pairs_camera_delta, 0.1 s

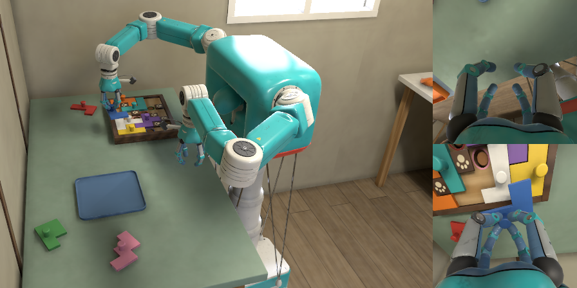R -411 -151 1774, -6 83 55, -59 42 -69, 16, tips 0 -14 122, 15 0 122, 0 15 122, -14 0 122. L -78 44 1404, -6 84 55, -60 -47 64, 45, tips 0 29 123, 29 0 123, 0 -29 123, -29 0 123. Base. Camera 993, 6 -83 -55

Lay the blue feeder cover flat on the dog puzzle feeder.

R: position x=+34 y=+3 z=-3 rotation rx=+0.7 ry=-13.7 rz=-9.2 grip=-15 thumb thumb_x=+0 thumb_y=+14 thumb_z=-8 index index_x=-18 index_y=+0 index_z=-11 middle middle_x=+1 middle_y=-20 middle_z=-12 ring ring_x=+20 ring_y=+0 ring_z=-12 | L: position x=+0 y=+0 z=+0 grip=-1 thumb thumb_x=+0 thumb_y=-1 thumb_z=+0 index index_x=-1 index_y=+0 index_z=+0 middle middle_x=+0 middle_y=+0 middle_z=+0 ring ring_x=+0 ring_y=+0 ring_z=+0 | base forward=+0 left=+0 turn_left=+0.0
